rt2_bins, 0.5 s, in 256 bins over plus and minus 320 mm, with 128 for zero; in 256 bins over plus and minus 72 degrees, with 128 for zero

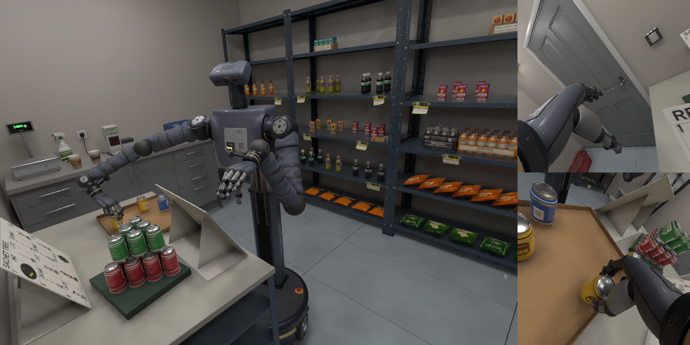R 448 -550 76, 0 0 -100, -12 99 0, 47, tips 15 15 124, 24 77 125, 6 77 125, -10 40 65, -22 39 59. L 538 225 328, 57 0 -82, -82 0 -57, 96, tips 15 12 123, 21 -106 124, 4 -106 125, -13 -107 122, -28 -104 102. Base. Camera 1188 694 694, -82 -45 -34, -45 89 -9

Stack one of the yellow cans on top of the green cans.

0 128 128 136 128 128 128 173 128 131 127 128 126 128 128 126 127 128 128 126 128 128 127 128 128 128 128 128 128 0 128 128 128 128 128 128 128 128 128 128 128 128 128 128 128 128 128 128
